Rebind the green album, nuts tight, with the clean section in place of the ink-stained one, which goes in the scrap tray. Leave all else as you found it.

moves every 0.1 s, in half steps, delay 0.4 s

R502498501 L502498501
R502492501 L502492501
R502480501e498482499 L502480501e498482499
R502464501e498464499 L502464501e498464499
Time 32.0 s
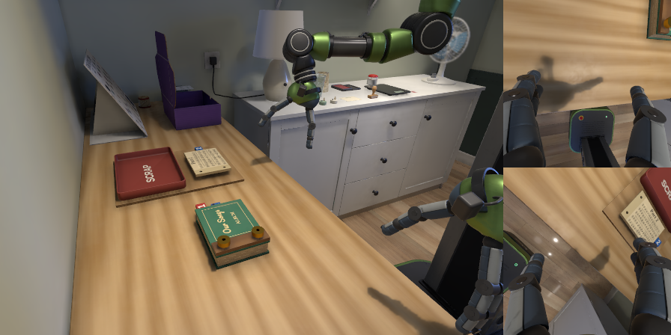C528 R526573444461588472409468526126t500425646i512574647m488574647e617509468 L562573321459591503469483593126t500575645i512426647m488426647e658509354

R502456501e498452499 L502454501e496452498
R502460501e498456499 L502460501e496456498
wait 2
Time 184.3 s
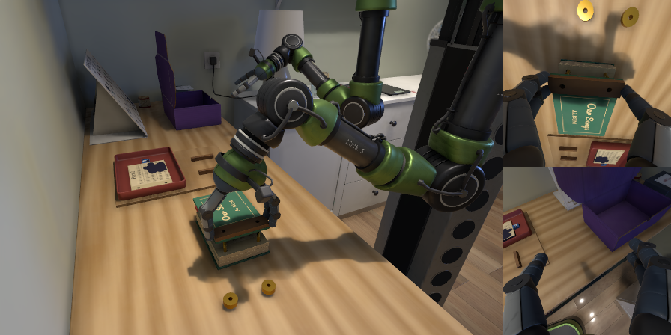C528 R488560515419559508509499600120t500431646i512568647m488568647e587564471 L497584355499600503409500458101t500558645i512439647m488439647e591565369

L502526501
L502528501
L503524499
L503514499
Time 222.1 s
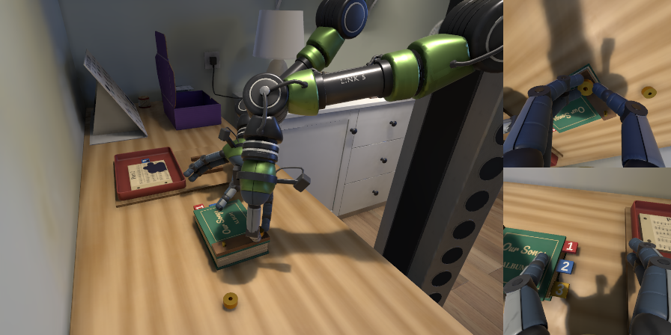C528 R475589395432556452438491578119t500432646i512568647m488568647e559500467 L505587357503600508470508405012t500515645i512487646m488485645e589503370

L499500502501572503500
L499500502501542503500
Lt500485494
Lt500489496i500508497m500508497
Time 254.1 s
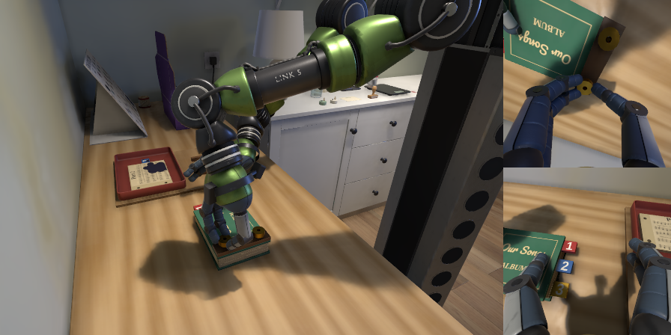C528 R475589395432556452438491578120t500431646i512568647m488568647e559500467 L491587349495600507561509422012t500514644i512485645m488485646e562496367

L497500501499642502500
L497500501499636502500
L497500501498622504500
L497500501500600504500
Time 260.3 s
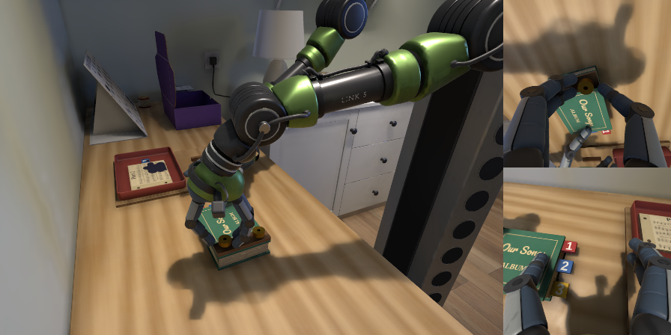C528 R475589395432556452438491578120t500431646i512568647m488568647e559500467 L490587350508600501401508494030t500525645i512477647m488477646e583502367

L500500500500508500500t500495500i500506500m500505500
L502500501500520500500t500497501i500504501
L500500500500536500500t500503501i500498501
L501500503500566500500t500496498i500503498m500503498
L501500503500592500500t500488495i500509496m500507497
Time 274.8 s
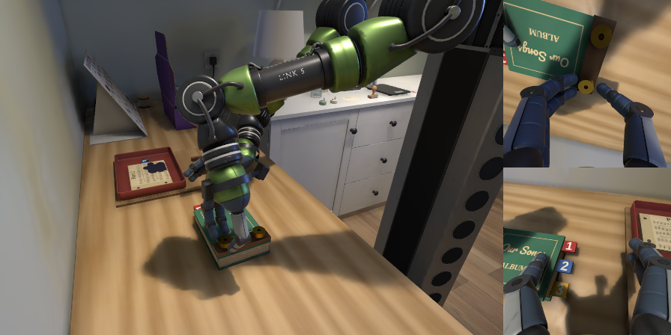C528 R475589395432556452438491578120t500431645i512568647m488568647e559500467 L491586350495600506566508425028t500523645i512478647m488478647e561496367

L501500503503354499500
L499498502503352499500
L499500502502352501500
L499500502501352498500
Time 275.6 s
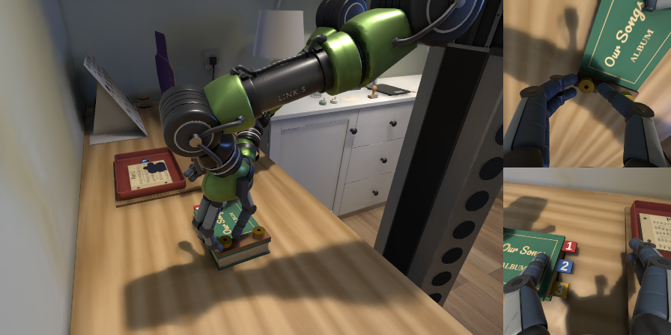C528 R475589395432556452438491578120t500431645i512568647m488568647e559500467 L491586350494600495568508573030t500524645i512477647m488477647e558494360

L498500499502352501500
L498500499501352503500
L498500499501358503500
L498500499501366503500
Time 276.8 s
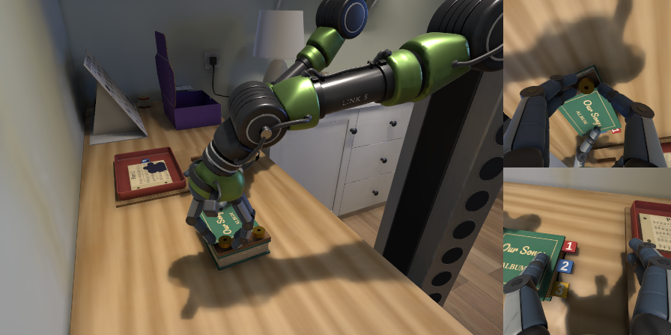C528 R475589395432556452438491578120t500431645i512568647m488568647e559500467 L490587350508600499400508504030t500524645i512477647m488477647e583502367

Li500501500m500501500
Lt500491500i500510500m500509500
L502504501500502500500t500498499i500502499m500502499
L502504501500504500500t500491497i500507498m500507498
L500504500500506500500t500495500i500506500m500505500
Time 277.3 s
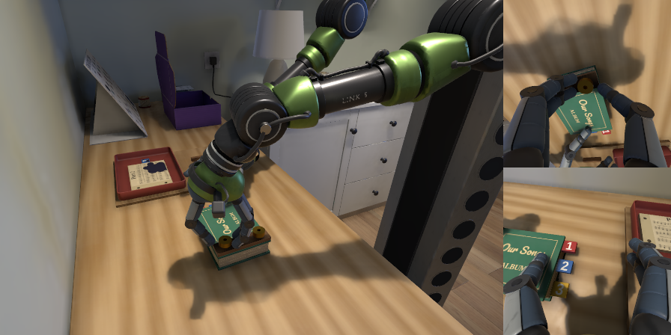C528 R475589395432556452438491578120t500431645i512568647m488568647e559500467 L490587350507600500400507494030t500524645i512477647m488477647e583502367

L500500500500514500500t500497501i500504501m500503501
L502500501500528500500t500503502i500499501m500498501
L502500501500554500500t500496498i500505497m500504498
L502502501500582500500t500488494i500510495m500509496
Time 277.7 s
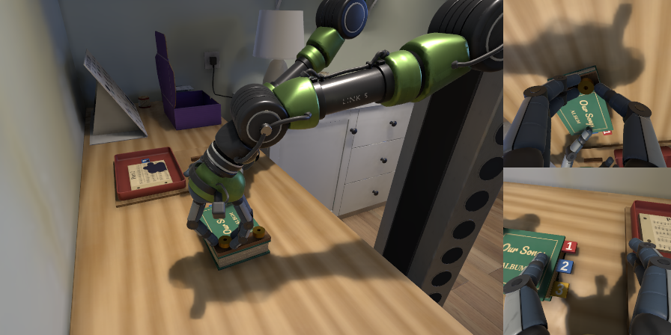C528 R475589395432556452438491578120t500431645i512568647m488568647e559500467 L490587350507600500400507495018t500518644i512483646m488483646e583502367

L501500503500604500500t500486494i500511496m500510496
L501500503500624500500t500489496i500507498m500506498
L503498504500636500500t500488495i500507497m500507497
Rt500505501 L503498504502642501500t500487495i500508497m500508497
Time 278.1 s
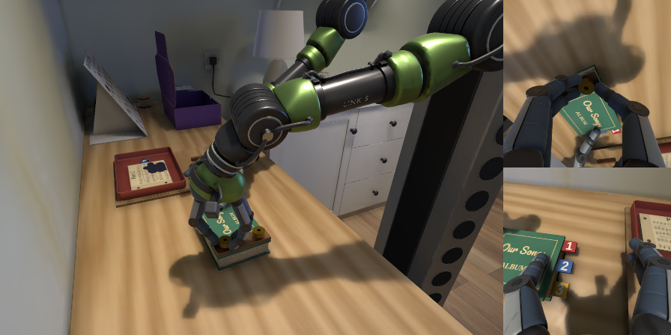C528 R475589395432556452438491578120t500431645i512568647m488568647e559500467 L490587350507600499401507514016t500518645i512484646m488484646e583502367

L503498504502644501500t500485493i500510496m500510496
L504498502502644501500
Rt500505502 L504498502503644499500t500484494i500511496m500511496
L504498500501644498500
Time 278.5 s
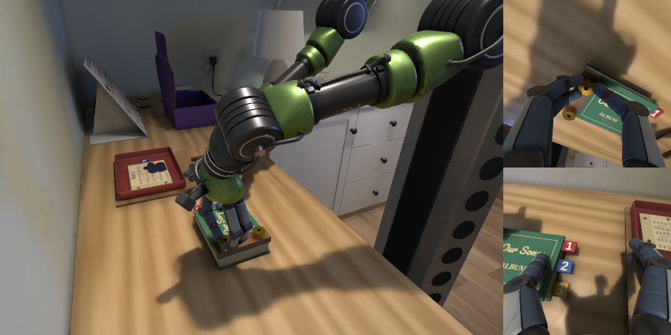C528 R475589395432556452438491578120t500431645i512568647m488568647e559500467 L490588350505600493433508573013t500516644i512486645m488486645e578501364

L504498500501644498500
L505498498501644498500
L505498498501644498500
L504498497501644498500
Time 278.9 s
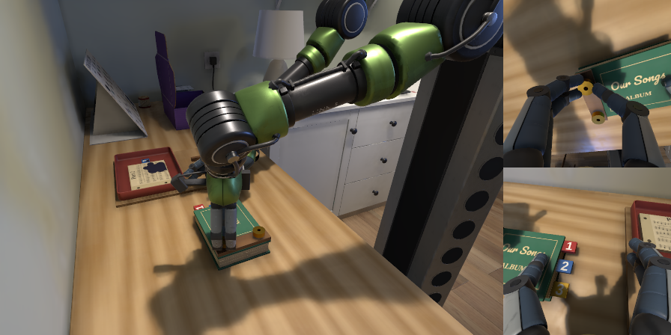C528 R475589395432556452438491578120t500431645i512568647m488568647e559500467 L490588351499600492507508599012t500516644i512486645m488486645e568498361

L504498497501644498500
L502498496499644497500
L502498496498644499500
L500498496498644499500i500512495m500513495
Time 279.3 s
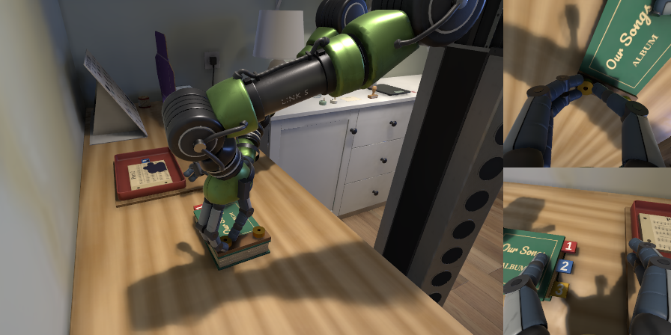C528 R475589395432556452438491578120t500431645i512568647m488568647e559500467 L491588350493600495577508563012t500515644i512486646m488486645e558494360

Rt500505502 L500498496498644499500
L500500496498644499500
L499498497498644499500
L499500497498644499500
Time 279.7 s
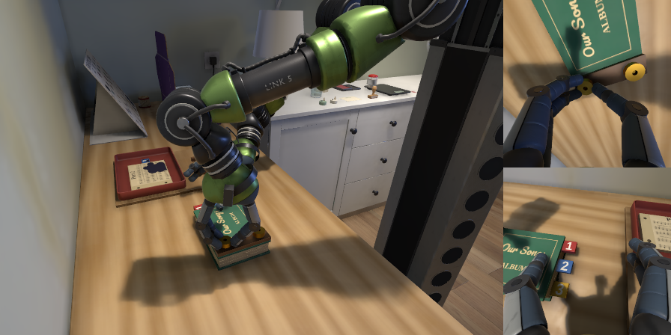C528 R475589395432556452438491578120t500431645i512568647m488568647e559500467 L491588350492600501599508488012t500515644i512486646m488486645e554492363

L499500497498644499500
L498498499498644499500
L498498499498644499500
L497500501499644502500
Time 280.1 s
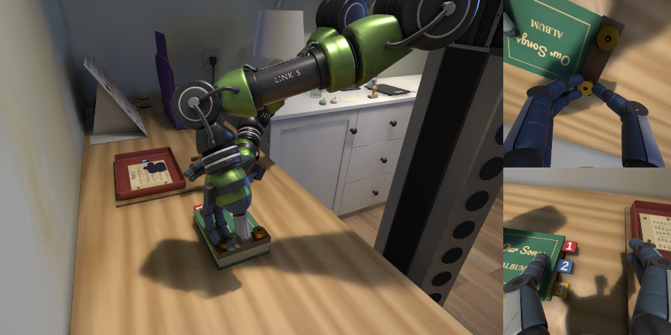C528 R475589395432556452438491578120t500431646i512568647m488568647e559500467 L491588350495600507559508420012t500515644i512486645m488486645e560495366

L497500501499642502500
L499500502499638502500
L499500502499630502500
L499498502499610502500
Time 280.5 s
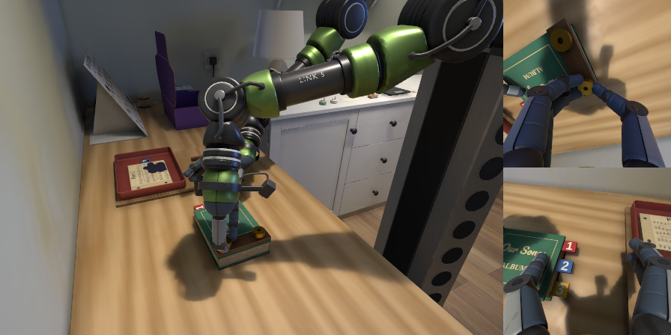C528 R475589395432556452438491578119t500431646i512568647m488568647e559500467 L490588349502600508482508402012t500515644i512486645m488486645e571499368

L499498502501586503500
L499498502501554503500
hold
hold
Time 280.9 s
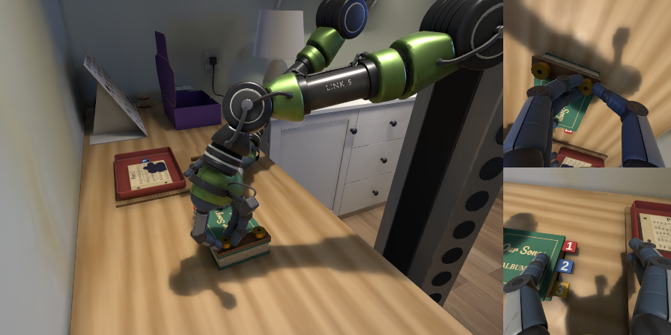C528 R475589395432556452438491578119t500431646i512568647m488568647e559500467 L490588350507600504419508442012t500515644i512486645m488486645e580502368

Rt500504501
hold
hold
L500496500500494500500t500492497i500506498m500507497
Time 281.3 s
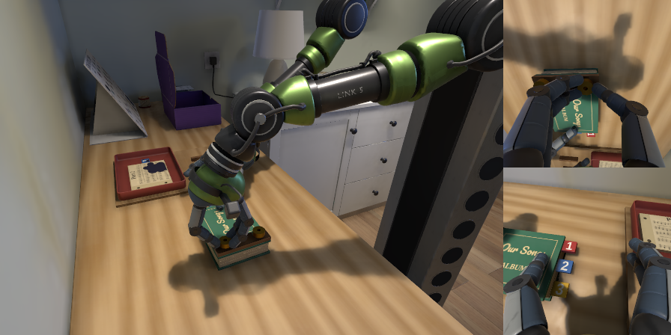C528 R475589395432556452438491578120t500431646i512568647m488568647e559500467 L490588350507600502405507469012t500515644i512486645m488486645e583502368

L500494500500484500500t500499500i500501500m500501500
L503494499500454500500t500501500i500499500m500499500
L503494499500422500500t500502500i500498500m500498500
L504496497500392500500t500503499i500496499m500497499
L504496497500372500500t500505500i500494500m500495500
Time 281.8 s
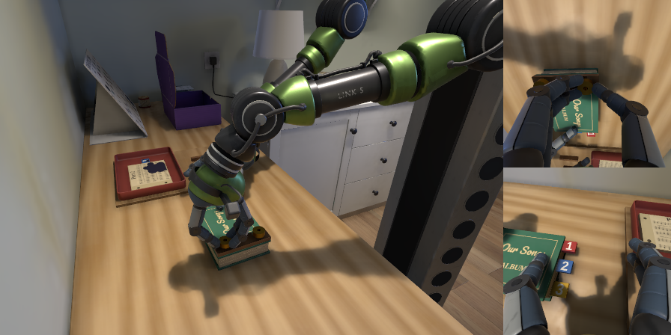C528 R475589395432556452438491578120t500431645i512568647m488568647e559500467 L490588350507600502406507468013t500516644i512486646m488486645e583502368

L502498496500360500500t500505500i500494500m500495500
L501498498498354499500t500505501i500495501m500495501
L501498498498352499500t500502501
L503498499498352499500
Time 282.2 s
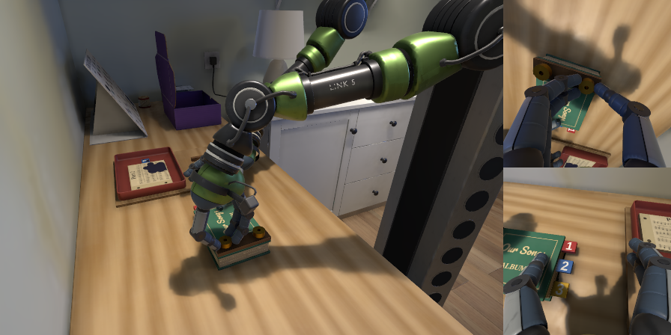C528 R475589395432556452438491578120t500431645i512568647m488568647e559500467 L490587350506600505428508431019t500520645i512483645m488483645e581502368

L504498500498352499500
L504500500498352499500
L504500502499352497500
L504498502501354498500
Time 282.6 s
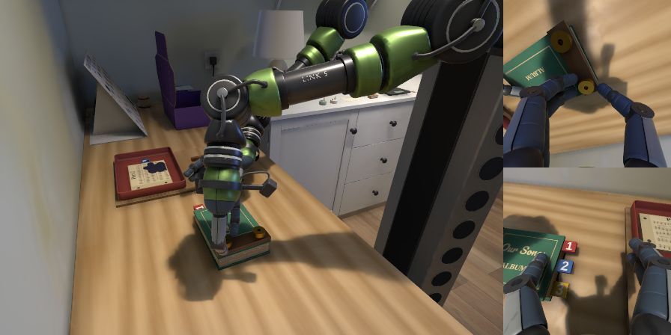C528 R475589395432556452438491578120t500431645i512568647m488568647e559500467 L491587350500600508500508400029t500524645i512478646m488478646e572500368

L503498504501354498500
L504498502501354498500
L503498504501354498500
L501498503501352498500
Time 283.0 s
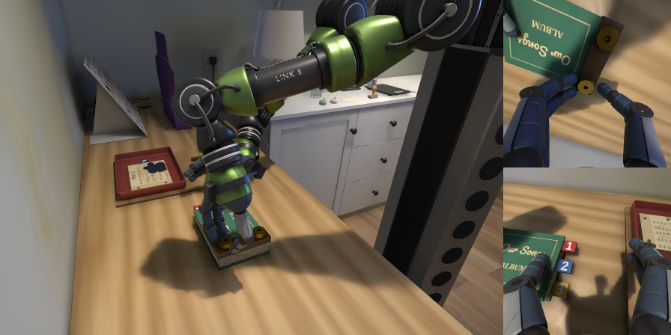C528 R475589395432556452438491578120t500431645i512568647m488568647e559500467 L491587350494600505574508433029t500524646i512477646m488477646e561496367

L501500503501352498500
Rt500505502 L499500502501352498500
L501500503503354499500
L499498502502354501500
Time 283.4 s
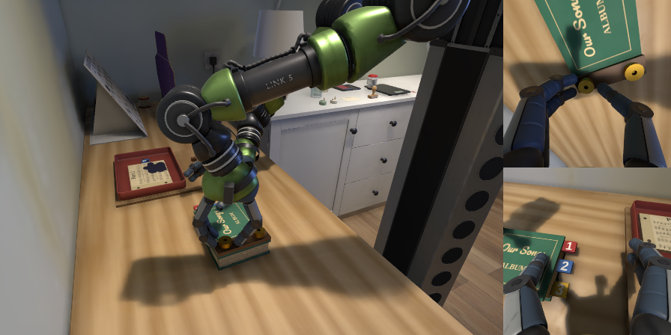C528 R475589395432556452438491578120t500431645i512568647m488568647e559500467 L491587350492600499599508509029t500524646i512477646m488477646e555492363

L498498504502354501500
L498498504502352501500
L499500502502352501500
Rt500504501 L497500501502352501500
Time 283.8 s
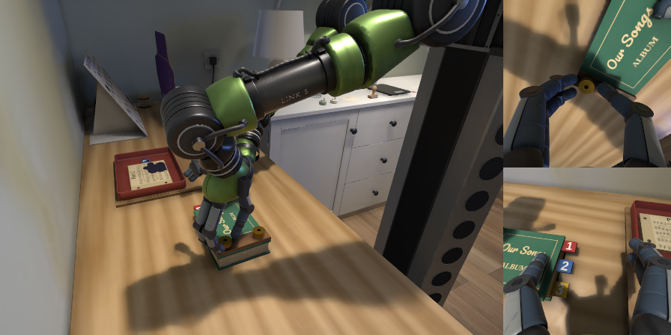C528 R475589395432556452438491578120t500431646i512568647m488568647e559500467 L491587350495600494560508579029t500524646i512477646m488477646e558494360

L498500499502354501500
L498500499502354501500
L498500499499358502500
L498500499499364502500
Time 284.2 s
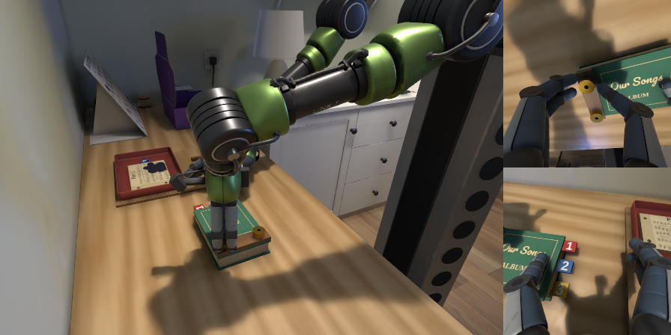C528 R475589395432556452438491578119t500431646i512568647m488568647e559500467 L490587351501600492482508598029t500524646i512477646m488477646e568498361

L498500499499376502500
L497500501501396503500
L497502501500420504500
L497502501501452503500
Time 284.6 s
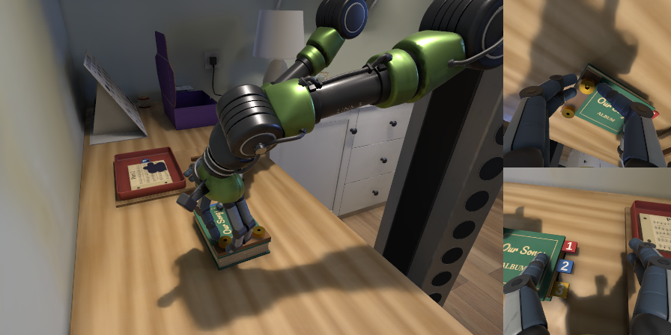C528 R475589395432556452438491578119t500431645i512568647m488568647e559500467 L490587350507600495416509554029t500524646i512477646m488477646e578501364

L499502502499476502500
hold
hold
hold
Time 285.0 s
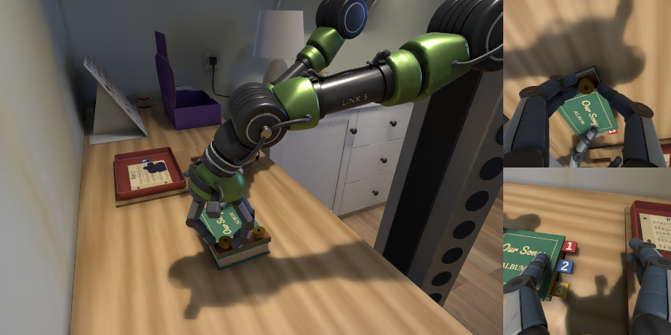C528 R475589395432556452438491578120t500431645i512568647m488568647e559500467 L490587350507600500400507500029t500524646i512477646m488477646e583502367

Lt500499500
L501500498500502500500t500490500i500509500m500509500
L501502498503504499500t500497499i500502500m500502500
L501502498503506499500t500488496i500509498m500509498
L500502500500510500500t500495500i500505500m500505500
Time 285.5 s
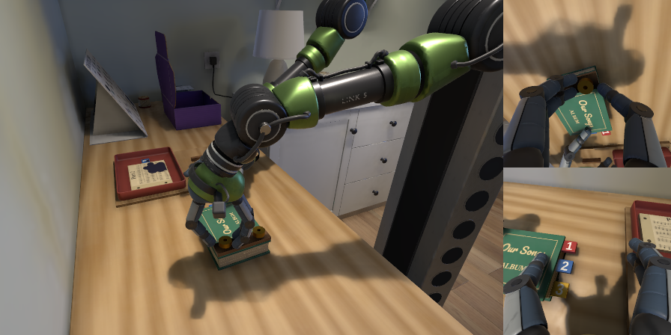C528 R475589395432556452438491578120t500431645i512568647m488568647e559500467 L490587350507600500400507493029t500524646i512477646m488477646e583502367

L502500501500520500500t500499501i500504501m500499501
L502500501500538500500t500498499i500502499m500503499
L504502502500566500500t500487493i500510495m500512495
L503502504500594500500t500478488i500516492m500518492
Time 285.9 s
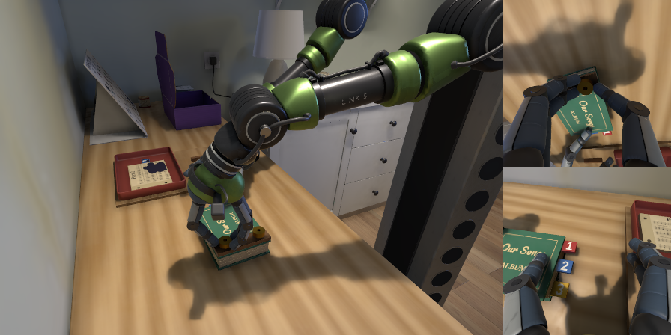C528 R475589395432556452438491578120t500431645i512568647m488568647e559500467 L490587350507600501400507496017t500517644i512483646m488482646e583502367

L503500504500616500500t500481491i500512495m500514495
L504498506500630500500t500480490i500511496m500515494
L505498504502638501500t500478489i500512495m500518493
L506498505503642499500t500476488i500513495m500519492
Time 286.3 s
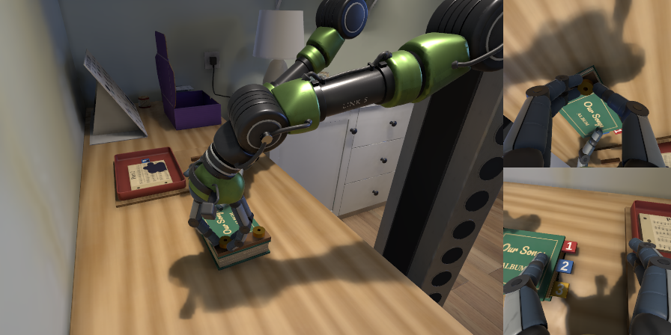C528 R475589395432556452438491578120t500431645i512568647m488568647e559500467 L490588350507600498402508520014t500516644i512486645m488484646e582502366

Rt500505502 L507498503503642499500
L508498502503644499500
L509498500501644498500
L509498500501644498500
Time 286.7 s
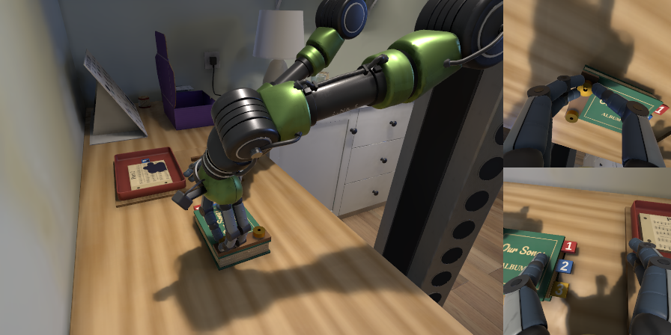C528 R475589395432556452438491578120t500430645i512568647m488568647e559500467 L490588350504600493439508579012t500515643i512488644m488484646e577501364

L508498497499642497500
Rt500506502 L507498494500642496500
L507498494499642497500
L506498492499642497500
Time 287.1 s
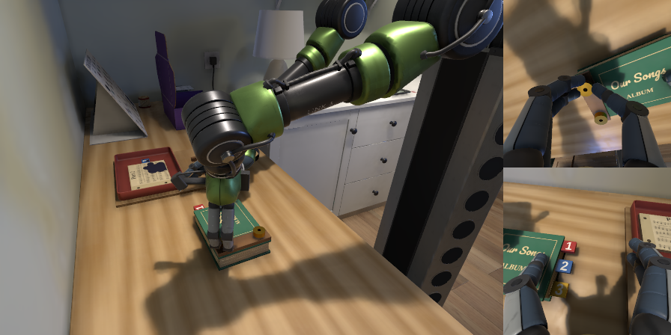C528 R475589395432556452438491578120t500430645i512568647m488568647e559500467 L490588351498600492515508599011t500515643i512489644m488484646e566497360

L504498491499642497500
L502498490497642496500
Rt500506502 L502498492496624498500
L500496491496600498500m500520491
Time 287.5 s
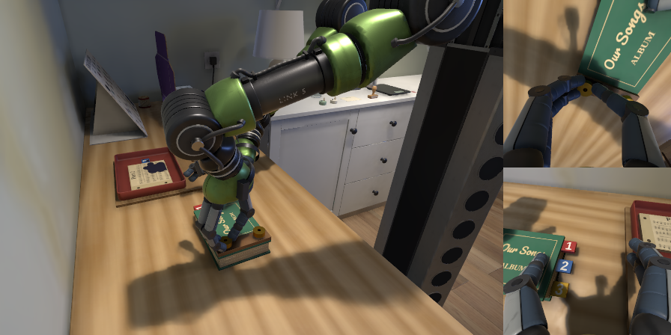C528 R475589395432556452438491578120t500430645i512568647m488568647e559500467 L491588351493600496581508558011t500515643i512489645m488484646e557493360

L499496493496566498500
hold
hold
L499498497t500478489i500516493
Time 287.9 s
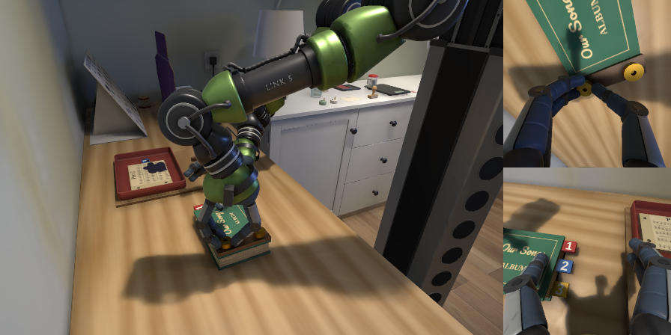C528 R475589395432556452438491578120t500431646i512568647m488568647e559500467 L492588351492600502599508487011t500514643i512488645m488484646e554492363

hold
hold
L499498497499516502500
L497498496499532502500
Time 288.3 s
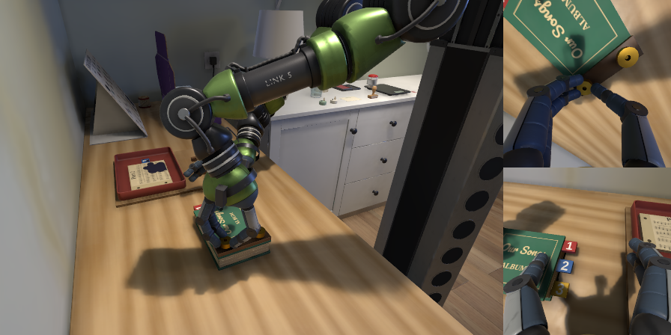C528 R475589395432556452438491578119t500431646i512568647m488568647e559500467 L492588350494600502594507466011t500514643i512486645m488484646e555493364

Rt500505501 L497498496499548502500
L497498496500554500500
L498498499500560500500
L498498499500560500500
L498498499500562500500t500479489i500518492m500517492
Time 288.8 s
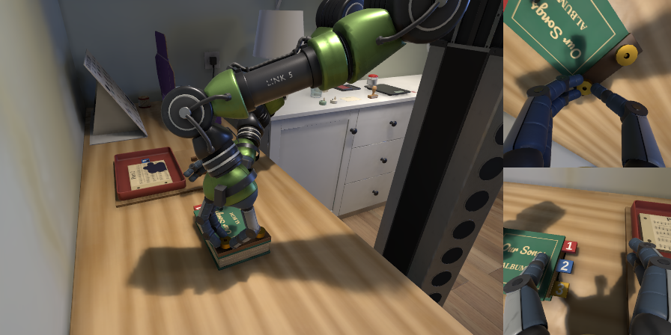C528 R475589395432556452438491578119t500431646i512568647m488568647e559500467 L491588350493600503591507460011t500513643i512486646m488485645e556493365

L498498499500560500500
L498498499499550502500
L500498500499536502500
Rt500505502 L500498500499526502500
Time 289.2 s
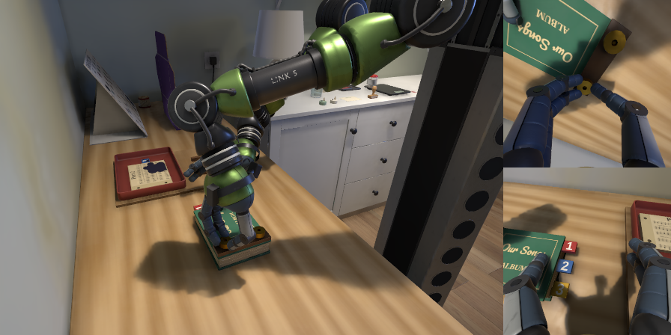C528 R475589395432556452438491578119t500431645i512568647m488568647e559500467 L491588349495600505574507433011t500513643i512485646m488486645e559495366

L500498500498522499500
L500498500500522500500
L500500500500498500500
hold
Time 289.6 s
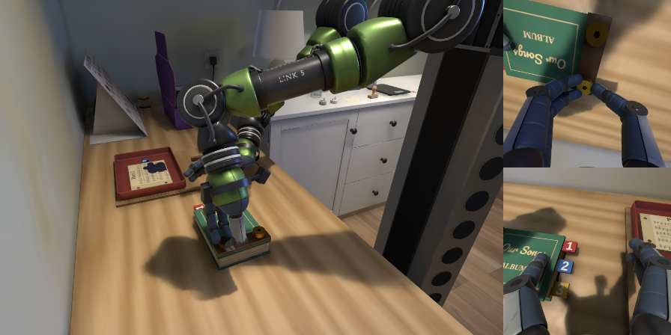C528 R475589395432556452438491578119t500431645i512568647m488568647e559500467 L491588349496600507552508415011t500513643i512485646m488486645e563496367

hold
hold
hold
Lt500482492i500517493m500515494
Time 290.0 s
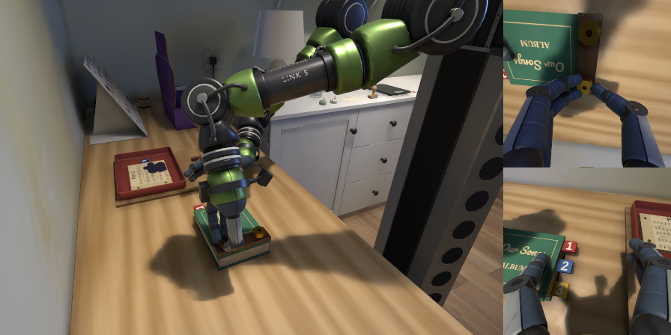C528 R475589395432556452438491578120t500431645i512568647m488568647e559500467 L491588349497600507543507410011t500513643i512485646m488486645e564497367

Rt500505502 Lt500492497i500507498m500506498
L500498500t500501500i500499500m500499500
Lt500502500i500498500m500498500
Lt500503500i500497500m500497500
Lt500503500i500497500m500497500
Lt500512501i500489500m500488500
L502500501t500521502i500478500m500480501
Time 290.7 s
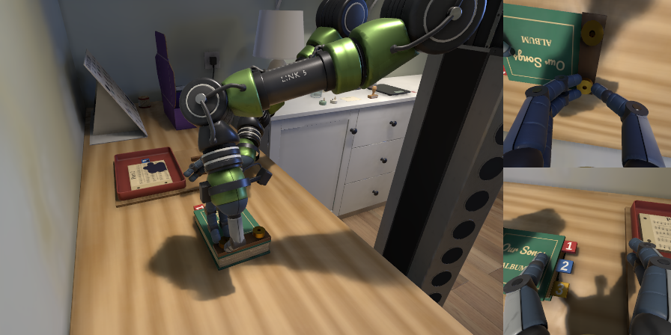C528 R475589395432556452438491578120t500431646i512568647m488568647e559500467 L491588349497600506547507412014t500515643i512483646m488484646e563497367

Lt500528502i500474500m500474501
Lt500523501i500479500m500478500
Lm500486500
Rt500505501
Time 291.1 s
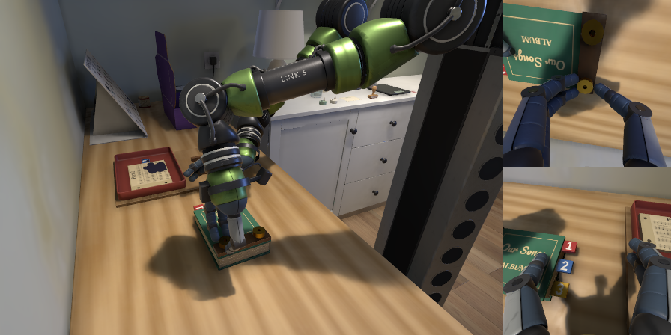C528 R475589395432556452438491578120t500431646i512568647m488568647e559500467 L491587349497600506547507412027t500522644i512477646m488478646e563497367

hold
Lt500501500
R506516505 Lt500501500
R506496505
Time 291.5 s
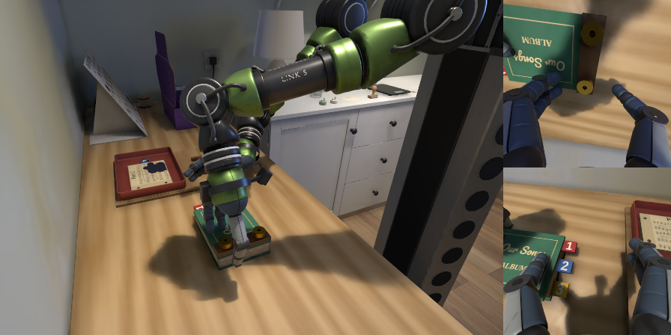C528 R475589395432556452438491578120t500431646i512568647m488568647e559500467 L491587349497600506547507412076t500547646i512454646m488454647e564497367

R506470505 L500496500
R511444510 L502480501
R516422512t500501501 L502460501
R530420521t500497499 L504450502498500508500
R543426527t500496499 L505450503495500515500
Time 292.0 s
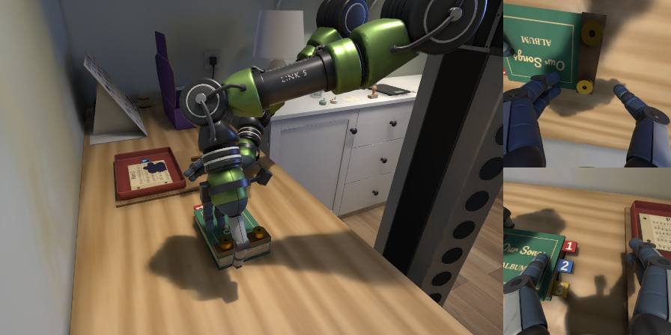C528 R476589395432557453438490578119t500432646i512568647m488568647e560500467 L491588349497600506547507412079t500549646i512453646m488453647e564497367

R546434528 L510450502491500529500
R545444527 L510446502489498543500
R532460521 L518444504485498557500
L528444506483498565500
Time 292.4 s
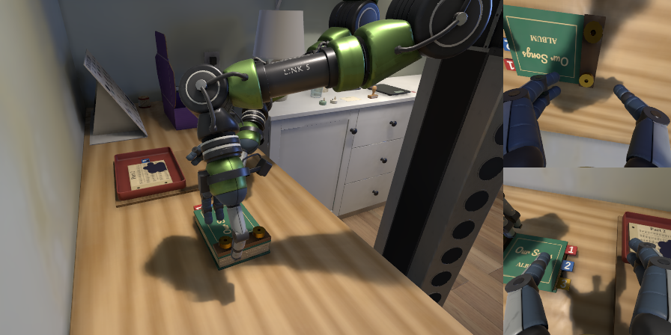C528 R478578397431557455438487577117t500434646i512568647m488568647e570503473 L491582349495600506547508412079t500549646i512453646m488453647e566498368

L540450508480498570500
L547454509481498573500
L552462511483498569500
L552466511485498561500
